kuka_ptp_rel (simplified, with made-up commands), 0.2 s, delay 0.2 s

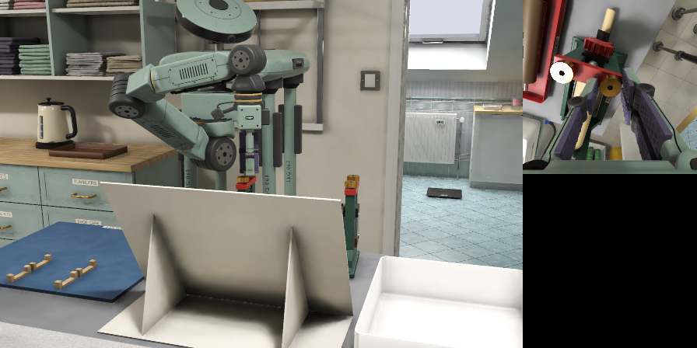R joints 24 120 -70 101 -56 101 152, 573 253 1075, 0 1 -100, -92 -40 0, 29. Torso joints 617. Base. Camera 1814 731 1358, -92 -33 -22, -34 94 -1

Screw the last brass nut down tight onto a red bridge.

PTP_REL {A1 -0.49, A2 -1.34, A3 0.81, A4 -0.11, A5 -1.01, A6 1.19, A7 -6.88}
GRIP(39.8)
